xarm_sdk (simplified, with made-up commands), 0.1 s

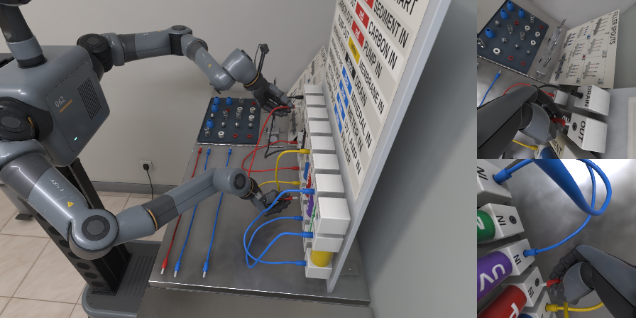R 724 -53 76, 83 53 -20, -10 -21 -97, 6, tips 14 37 123, 24 58 125, 6 60 125, -13 53 121. L 724 166 280, 89 -23 -40, 20 -59 78, 3, tips 16 -40 123, 25 -61 125, 6 -57 124, -13 -51 120. Base. Camera 663 -668 791, -10 74 -67, 99 10 -3
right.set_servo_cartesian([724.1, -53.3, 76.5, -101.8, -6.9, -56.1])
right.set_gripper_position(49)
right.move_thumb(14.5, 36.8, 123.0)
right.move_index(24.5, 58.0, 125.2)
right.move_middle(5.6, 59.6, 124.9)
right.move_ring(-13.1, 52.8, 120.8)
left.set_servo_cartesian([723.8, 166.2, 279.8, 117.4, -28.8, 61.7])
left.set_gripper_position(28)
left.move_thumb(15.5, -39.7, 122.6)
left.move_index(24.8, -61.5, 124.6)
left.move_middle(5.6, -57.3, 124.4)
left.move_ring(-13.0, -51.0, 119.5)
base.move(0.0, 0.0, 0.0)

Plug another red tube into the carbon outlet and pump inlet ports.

right.set_servo_cartesian([724.1, -53.2, 76.6, -101.8, -6.9, -56.1])
right.set_gripper_position(0)
right.move_thumb(19.5, 50.8, 118.0)
right.move_index(23.5, 48.4, 122.0)
right.move_middle(5.6, 54.7, 121.9)
right.move_ring(-13.2, 52.7, 120.8)
left.set_servo_cartesian([723.7, 166.3, 279.9, 117.3, -28.8, 61.7])
left.set_gripper_position(0)
left.move_thumb(19.3, -57.3, 115.7)
left.move_index(23.8, -48.1, 119.4)
left.move_middle(5.6, -51.7, 121.3)
left.move_ring(-13.3, -50.8, 119.4)
